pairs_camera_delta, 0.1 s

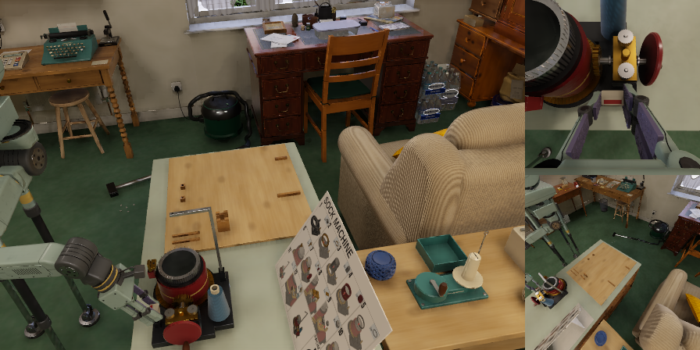R -279 340 1019, 51 65 56, 15 58 -80, 33. Base. Camera 942, -5 -81 -59

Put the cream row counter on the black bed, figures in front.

position x=-1 y=+3 z=+1 grip=-33 | base forward=+0 left=+0 turn_left=+0.0
